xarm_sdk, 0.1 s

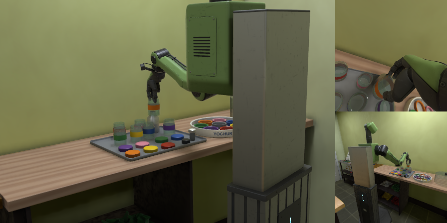R 677 -355 178, -1 0 -100, 86 -52 -1, 43, tips 15 17 124, 24 75 125, 6 76 125, -10 42 57. Base. Camera -599 920 496, 67 -72 -21, -74 -68 -3
arm.set_servo_cartesian([677.4, -354.9, 178.3, -179.3, 0.1, 58.9])
arm.set_gripper_position(384)
arm.move_thumb(15.2, 17.1, 124.1)
arm.move_index(24.0, 75.4, 124.9)
arm.move_middle(6.2, 75.8, 125.1)
arm.move_ring(-10.2, 42.3, 56.6)
base.move(0.0, 0.0, 0.0)

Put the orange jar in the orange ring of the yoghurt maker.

arm.set_servo_cartesian([659.8, -406.4, 176.1, -179.4, 0.6, 50.4])
arm.set_gripper_position(255)
arm.move_thumb(16.8, 38.6, 119.5)
arm.move_index(22.8, 64.8, 123.0)
arm.move_middle(6.0, 64.7, 122.1)
